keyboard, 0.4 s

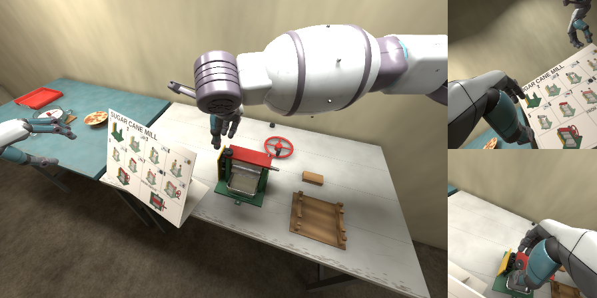R -3 385 397, -12 99 -4, 47 10 88, 47, tips 21 24 153, 34 91 155, 9 92 155. L -500 395 364, 29 85 45, -45 53 -72, 71, tips 21 -12 153, 34 -104 155, 9 -104 154. Base. Head 0 48. Camera 658, 0 74 67, 100 0 0

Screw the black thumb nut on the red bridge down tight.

R> a47 r23 s23 k6 e4 j14 x1
